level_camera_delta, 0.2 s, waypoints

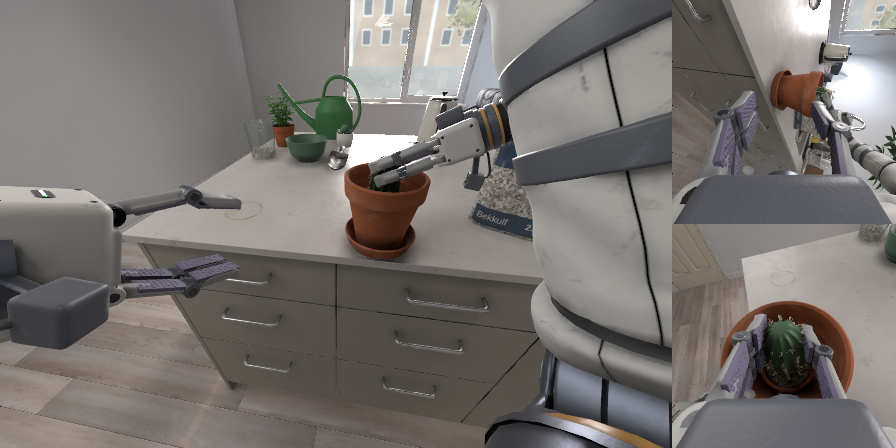R 91 145 397, -82 49 31, 40 10 91, 40. L -131 151 201, 50 43 75, 23 -91 36, 65. Camera 1216, 0 56 83, 100 0 0

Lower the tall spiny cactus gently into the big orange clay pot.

R500507500500500500495 L500500500
